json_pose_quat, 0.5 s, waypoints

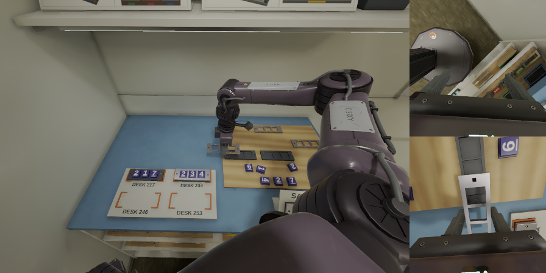R 468 -393 65, 0 0 -100, -79 61 0, 51. L 241 121 30, 7 10 -99, 99 7 7, 110. Base. Head -34 46. Camera 120 -48 641, 57 -39 -72, -57 -82 0
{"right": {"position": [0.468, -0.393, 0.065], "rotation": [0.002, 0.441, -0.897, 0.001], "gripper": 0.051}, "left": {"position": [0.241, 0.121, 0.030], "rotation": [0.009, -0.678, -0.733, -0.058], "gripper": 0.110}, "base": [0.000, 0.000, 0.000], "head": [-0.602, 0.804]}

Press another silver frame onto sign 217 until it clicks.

{"right": {"position": [0.521, -0.209, 0.066], "rotation": [-0.001, 0.449, -0.894, -0.002], "gripper": 0.041}}
